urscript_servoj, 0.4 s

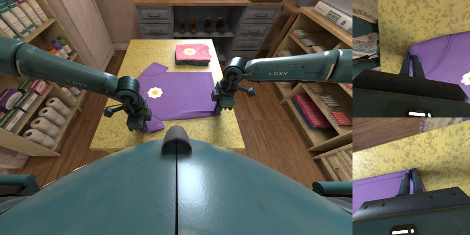R joints 92 40 -114 100 -93 67 -29, 453 -182 815, 1 1 -100, -100 0 -1, 9. L joints 100 33 -126 118 -97 59 -7, 362 133 815, 0 0 -100, 100 -1 0, 9. Torso joints 365. Base. Head 0 56. Camera 100 0 1281, 56 0 -83, 0 -100 0
servoj([1.6034, 0.6997, -1.9940, 1.7539, -1.6247, 1.1618, -0.5145]) # right
rq_move(233) # right
servoj([1.7532, 0.5847, -2.1987, 2.0634, -1.6863, 1.0360, -0.1216]) # left
rq_move(233) # left
set_torso([0.365])
set_base([0.000, 0.000, 0.0000])
set_head([0.0017, 0.9786])

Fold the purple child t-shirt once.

servoj([1.6034, 0.6948, -1.9963, 1.7538, -1.6284, 1.1661, -0.5021]) # right
rq_move(240) # right
servoj([1.7550, 0.5864, -2.1980, 2.0647, -1.6844, 1.0376, -0.1229]) # left
rq_move(241) # left
set_base([0.000, 0.000, 0.0004])
